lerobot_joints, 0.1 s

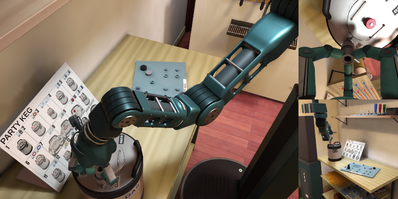R joints -44 47 80 -14 -90 -161, 503 382 1095, -1 2 -100, -93 -36 1, 21, tips 0 -20 135, 15 9 136, -16 10 136. Torso joints 766. Base. Camera 321 665 1705, 14 -67 -73, -98 -20 0
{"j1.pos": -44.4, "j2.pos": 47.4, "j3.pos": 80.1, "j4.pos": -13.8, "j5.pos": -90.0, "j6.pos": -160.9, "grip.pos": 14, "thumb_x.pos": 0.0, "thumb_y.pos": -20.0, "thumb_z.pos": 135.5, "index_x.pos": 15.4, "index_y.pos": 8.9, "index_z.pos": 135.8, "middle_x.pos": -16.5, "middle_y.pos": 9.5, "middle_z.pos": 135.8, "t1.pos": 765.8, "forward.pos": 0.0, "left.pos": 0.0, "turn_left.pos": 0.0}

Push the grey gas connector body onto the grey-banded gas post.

{"j1.pos": -44.4, "j2.pos": 46.3, "j3.pos": 79.7, "j4.pos": -13.9, "j5.pos": -88.3, "j6.pos": -160.5, "grip.pos": 4, "thumb_x.pos": 0.0, "thumb_y.pos": -13.0, "thumb_z.pos": 131.4, "index_x.pos": 4.3, "index_y.pos": 2.6, "index_z.pos": 127.7, "middle_x.pos": -6.5, "middle_y.pos": -0.5, "middle_z.pos": 127.8, "t1.pos": 765.9, "forward.pos": 0.1, "left.pos": 0.0, "turn_left.pos": 0.0}
